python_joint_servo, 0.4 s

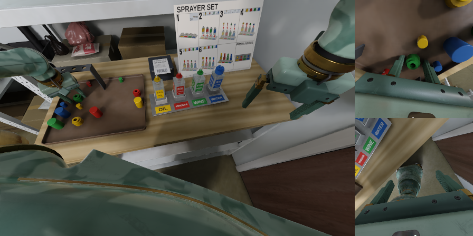R joints 120 43 -95 122 -107 109 -137, 397 -156 201, -1 0 -100, 0 -100 0, 110. L joints 54 101 -68 104 102 -70 -97, 353 586 21, 10 13 -99, -81 58 -1, 49. Torso joints 279. Base. Head 18 60. Camera 153 21 457, 48 15 -87, 31 -95 0
right.servo_j([2.102, 0.748, -1.660, 2.133, -1.871, 1.909, -2.384])
right.gripper.move(0.110)
left.servo_j([0.936, 1.756, -1.191, 1.821, 1.786, -1.229, -1.693])
left.gripper.move(0.049)
torso.move(0.279)
base.move(0.000, 0.000, 0.000)
head.move(0.314, 1.046)

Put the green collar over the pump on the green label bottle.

left.servo_j([0.935, 1.753, -1.190, 1.818, 1.785, -1.229, -1.694])
left.gripper.move(0.012)
